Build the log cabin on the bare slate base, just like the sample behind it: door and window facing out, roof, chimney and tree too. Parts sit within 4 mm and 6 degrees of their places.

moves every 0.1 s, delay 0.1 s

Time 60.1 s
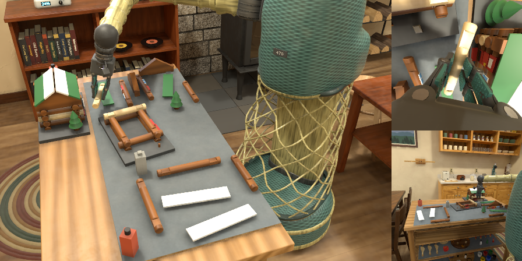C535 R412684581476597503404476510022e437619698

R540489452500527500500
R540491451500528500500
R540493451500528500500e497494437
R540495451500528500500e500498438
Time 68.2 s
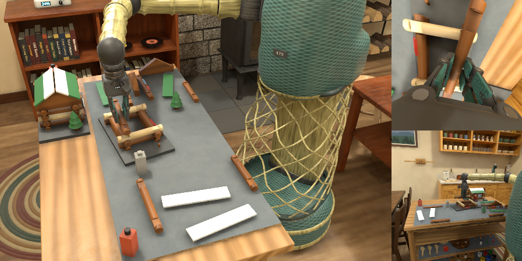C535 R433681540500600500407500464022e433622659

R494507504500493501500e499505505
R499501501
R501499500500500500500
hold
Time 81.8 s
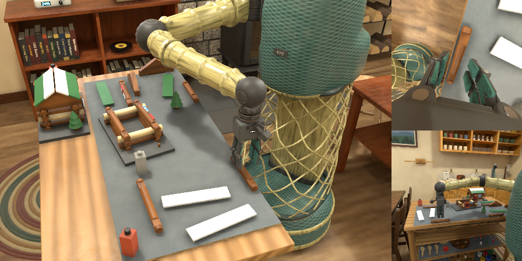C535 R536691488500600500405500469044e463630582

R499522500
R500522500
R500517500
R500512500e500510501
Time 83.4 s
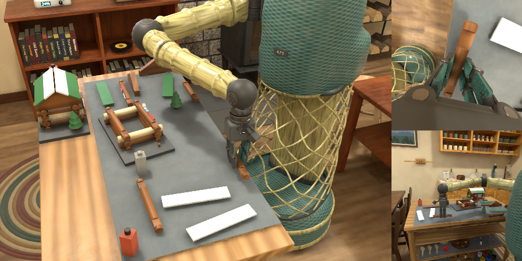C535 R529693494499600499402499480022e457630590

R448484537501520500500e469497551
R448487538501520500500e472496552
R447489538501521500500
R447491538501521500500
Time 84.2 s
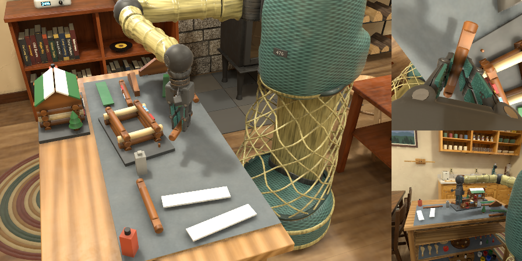C535 R481681530500600500410500544022e434625644

R447495538500521500500e492499555
R448496538501521500500e495499551
R447497538501521501500e497499550
R448498538501520501500e500500547
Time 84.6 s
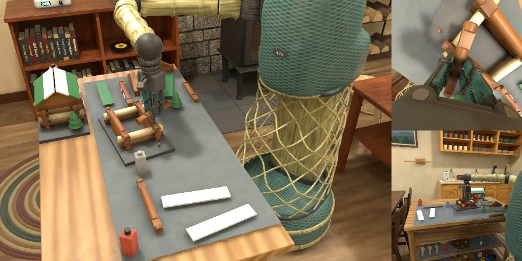C535 R461679546501600500426501567022e432624662

R451499536500519500500e501499543
R455501532500518500500e503502537
R467502523500513501500e502500525
R481505514501508501500
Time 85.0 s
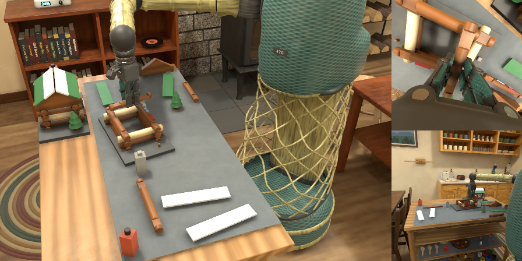C535 R437680564501600500452501588022e434625684

R491502505
hold
hold
R501499500
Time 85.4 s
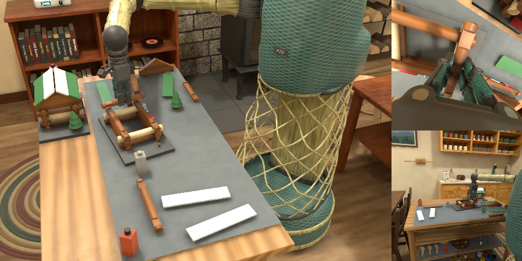C535 R433681566500600500456500590022e434625686

hold
hold
R501499499
hold
R501499499
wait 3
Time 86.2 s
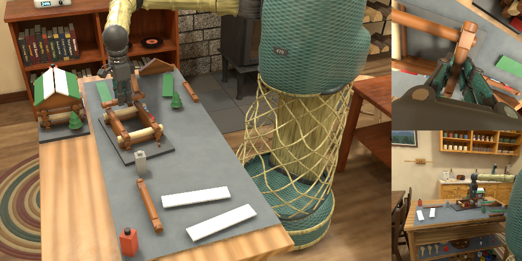C535 R434681566500600500456500590022e434625686

R501505500500501500500e500508501
R502511500
R501512500
R501508500
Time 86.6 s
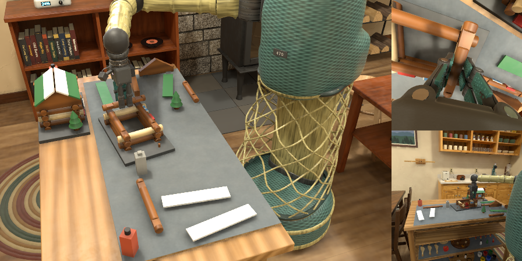C535 R434684566500600500456500590022e434628686

R502508500
R501507500
R500504500
hold
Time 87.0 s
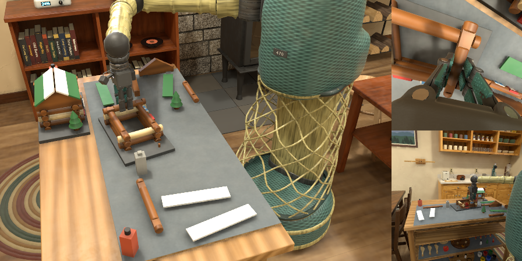C535 R434687566500600500456500590022e434628686

hold
R501501500500500500513
hold
hold
hold
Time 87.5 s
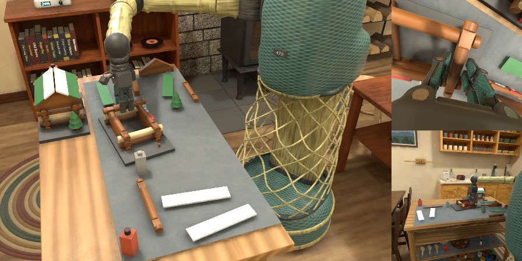C535 R434688566500600500456500590036e434628686

R500494499
R500485499
R505474503499497500500
R512463510499492499500
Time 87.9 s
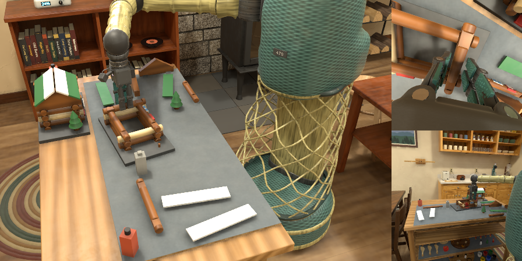C535 R435681567500600500455500589036e434626687

R524465521498483498500
R538481533497473497500e506501537
R546496540496467496500e509506543
R548506542497466495500e510507543
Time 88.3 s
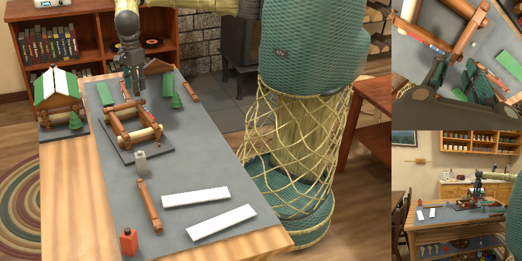C535 R450672579504600495426506567036e437625701

R549511543498465494500
R548513542498466494500
R548516542499466493500
R548519542500466493500
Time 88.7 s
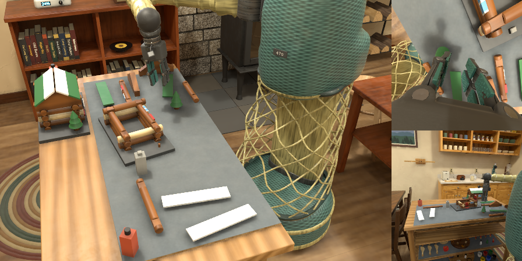C535 R468677595513599496405513527036e441626713

R545520539500468494500
R543520537501470494500
R536518531502476495500
R523515520502485496500
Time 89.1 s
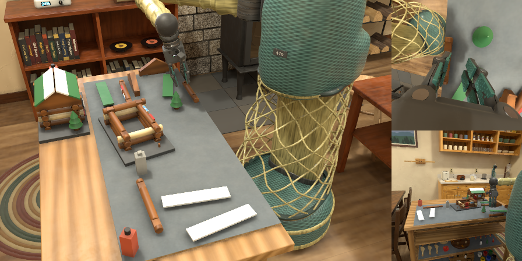C535 R489686612521598505405522478036e446628725

R513511510501492498500
R505505504500496499500
hold
hold
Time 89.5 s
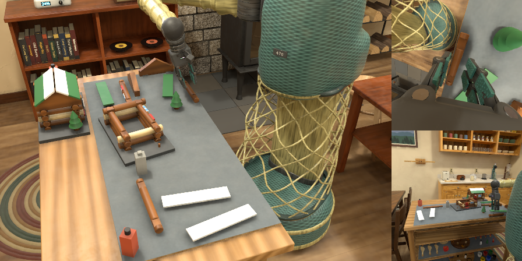C535 R492689615523597507407524471036e447629726

hold
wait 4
R502510500
R505519501
R506522501e500509499
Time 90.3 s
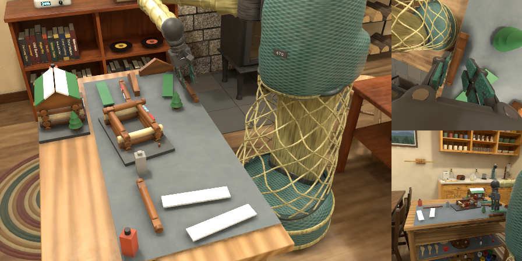C535 R493691615523597507407524471036e447629726

R505520501
R505516501
R504511501
R502506500
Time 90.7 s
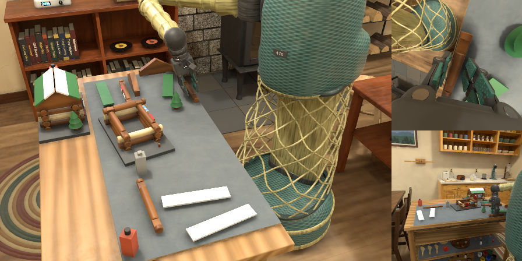C535 R495700616523597507407524471036e446632725

R501501500500500500480
hold
hold
hold
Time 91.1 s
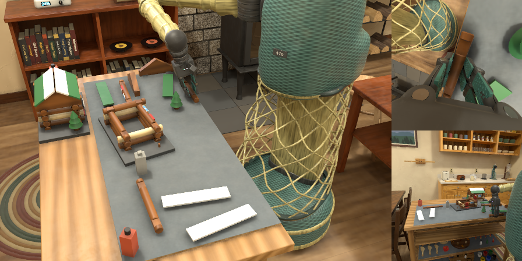C535 R495701616523597507407524471023e446633725

R500498499
R499491499
R497482497500501500490
R493470491500503500500
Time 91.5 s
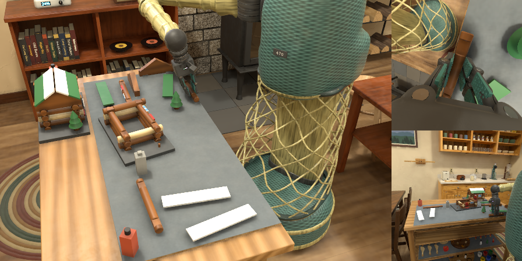C535 R495700616523597507407524471023e446632725

R487460483501507500500
R481459472501512500500
R477464461500516500500e488494473
R473472454500519500500e487497467
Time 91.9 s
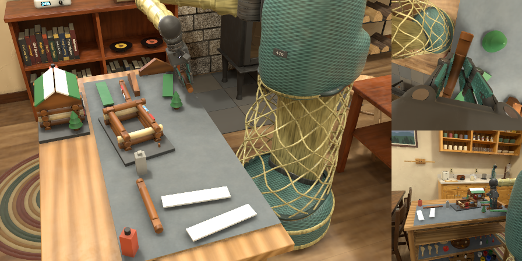C535 R488682606524597504404524485022e443628718

R472481450500522500500e487498465
R472487447500524500500
R473491445499525501500
R473495444499525501500
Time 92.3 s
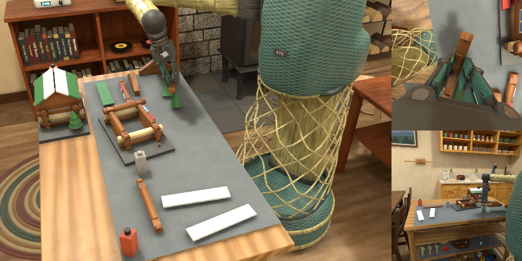C535 R475674584524597497405525517022e437626701

R473498444499526501500e492498460
R474501444499527501500e493501461
R474503444499527501500e494502460
R475505444499527501500
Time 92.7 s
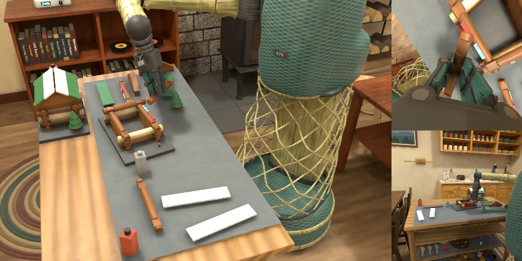C535 R462673560521597488419524553022e433626683

R476507444499527501500
R478509448500526501500
R480510453500524501500e500502464
R486510466499518501500e501504473
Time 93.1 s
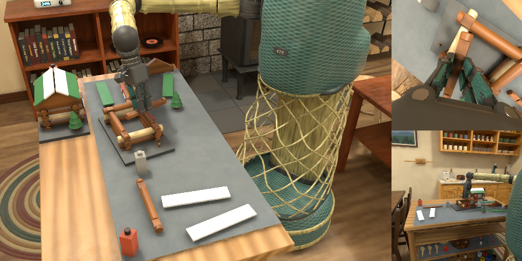C535 R451676537515597481445524580022e432625665

R492509480499511501500e500505486
R496504492499505501500
R500503498
hold
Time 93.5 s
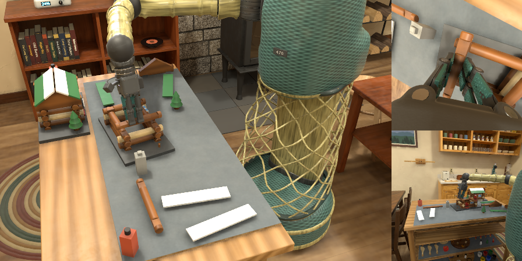C535 R448679530511597479457524587022e432627661

hold
R501505499e500507500
R501511499
R501512500
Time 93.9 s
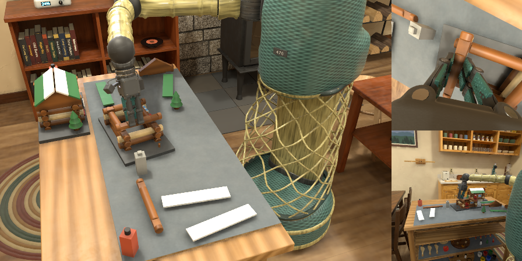C535 R448681529511597479457524587022e432629661

R500508500
R501508500
R501507500
R501504500
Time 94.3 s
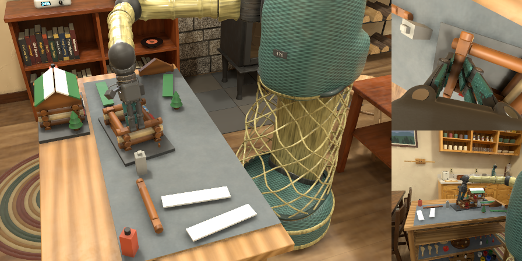C535 R448685529511597479457524587022e432630661

hold
hold
R500501500500500500513
hold
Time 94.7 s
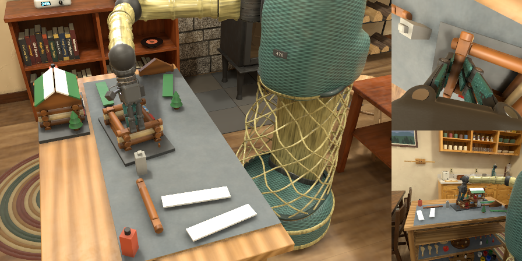C535 R448686529511597478457524587024e432630661

hold
hold
R501494501
R499485503
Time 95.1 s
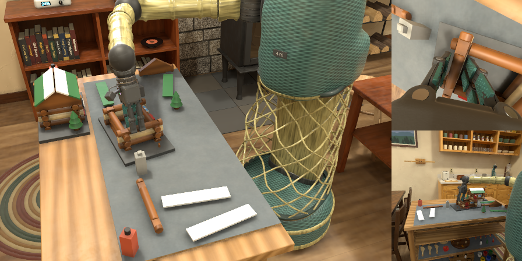C535 R448685530511597478457524587036e432630662

R499472501501497500500
R500461495501493501500e501485489
R504467477502485502500e503488470
R511486454504473503500e508494440
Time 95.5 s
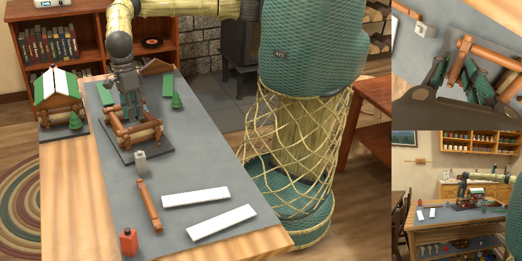C535 R448671526512597481446522581036e433625656

R516504439505466504497e514499424
R517512435504465505500
R517514436502465506500
R517516437501466506500
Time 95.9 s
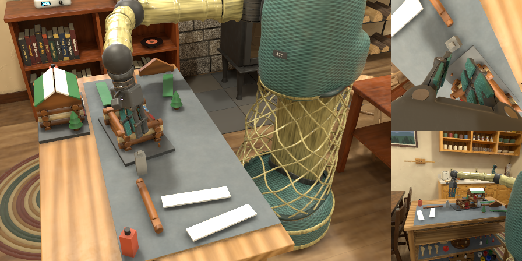C535 R453674502513599493415515550033e438624630

R517519437501466506500
R516520437500466507500
R515520440499467507500
R515521443499469506500e544511442
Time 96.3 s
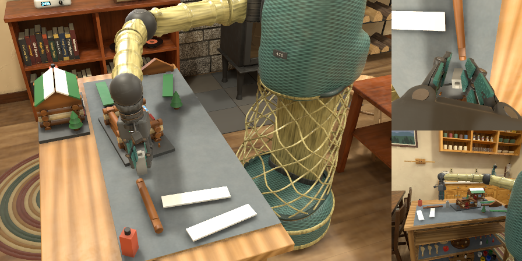C535 R459682475507600501400507500033e452625598

R512520453498475505500
R508518469498483504500
R503511485498491503500
R501505495
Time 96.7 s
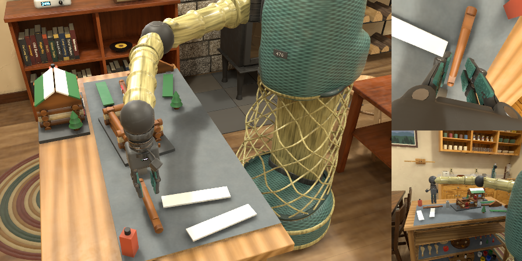C535 R463690457501600501406501467033e469629576

hold
hold
hold
R499510501500499500503
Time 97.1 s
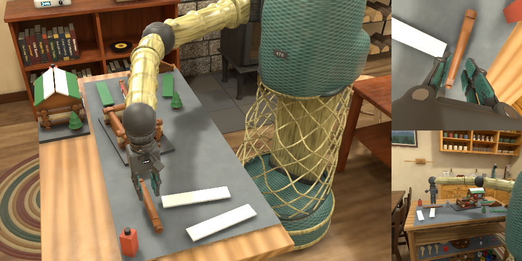C535 R463690456500600500406500467033e469629576

R499519502
R499524502
R499522501
R500518501
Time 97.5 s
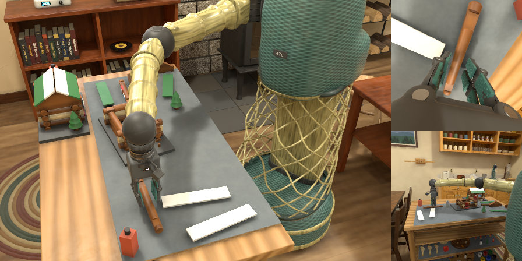C535 R463698457500600500406500466036e469633576

R501512500
R501505500
R501501500500500501480
hold
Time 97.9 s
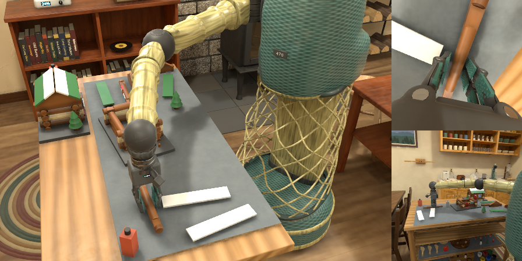C535 R463703457500600500406500466032e469636576

hold
hold
R500498500
R500491500
R500480501500500500490
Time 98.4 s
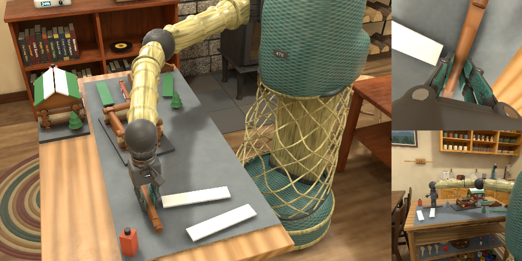C535 R463701457499600500406500466023e469635576

R498466505
R496455511
R490452522500499499500
R485455535
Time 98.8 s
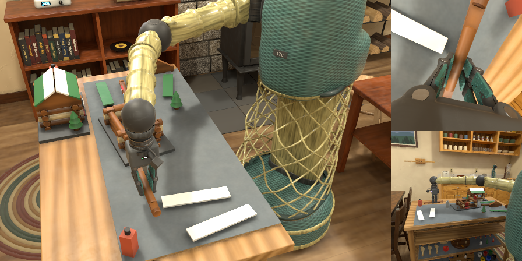C535 R461684462499600500406499465022e463625582

R480464545500498499500e466485544
R478472551e466489548
R477481554501498500500e468491550
R476487557501498500500e470494552
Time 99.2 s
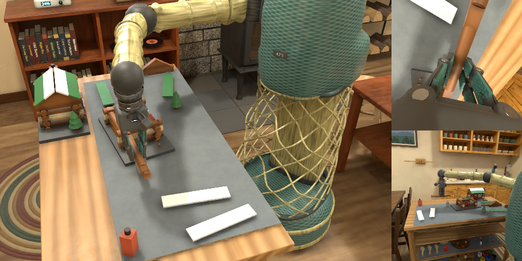C535 R453672481499600499407499463022e452620598

R476491558501498499500e472498556
R476495558501498499500e476500554
R475499558501498499500e479501555
R476502558501498499500e482503555
